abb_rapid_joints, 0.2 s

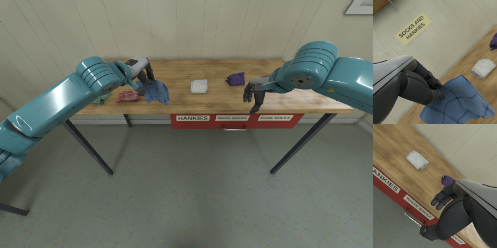R joints 103 53 -78 112 -123 78 -120, 603 -230 933, 9 0 -100, 100 0 9, 49, tips 15 15 124, 21 79 125, 4 79 125. L joints 82 38 -56 104 27 -57 48, 701 139 982, 56 -15 -82, -79 21 -58, 0, tips 14 -37 125, 21 -51 126, 6 -52 126. Torso joints 172. Base. Head 0 45. Camera 211 0 1226, 71 0 -71, 0 -100 0
T_ROB_R: MoveAbsJ [102.7,53.2,-77.6,111.9,-123.1,77.9,-120.5], vmax, fine, tool0;
T_ROB_R: g_MoveTo 48.6;
T_ROB_R: Set_thumb [14.8,15.0,124.3];
T_ROB_R: Set_index [21.1,78.5,125.2];
T_ROB_R: Set_middle [4.1,78.6,124.9];
T_ROB_L: MoveAbsJ [81.7,38.4,-56.2,103.5,26.6,-56.9,48.0], vmax, fine, tool0;
T_ROB_L: g_MoveTo 0.0;
T_ROB_L: Set_thumb [14.3,-37.4,125.2];
T_ROB_L: Set_index [21.4,-51.4,126.0];
T_ROB_L: Set_middle [5.7,-51.9,125.8];
Set_torso [172.3];
Set_base [0.0,0.0,0.0];
Set_head [-0.1,44.9];

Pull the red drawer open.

T_ROB_R: Set_thumb [14.9,15.4,124.3];
T_ROB_R: Set_index [21.1,78.7,125.2];
T_ROB_R: Set_middle [4.2,78.7,124.9];
T_ROB_L: MoveAbsJ [81.7,38.4,-56.2,103.6,26.5,-57.0,48.0], vmax, fine, tool0;
T_ROB_L: Set_thumb [20.3,-78.6,102.4];
T_ROB_L: Set_index [17.7,-24.1,111.4];
T_ROB_L: Set_middle [4.9,-37.0,117.3];
Set_base [0.1,0.1,0.0];
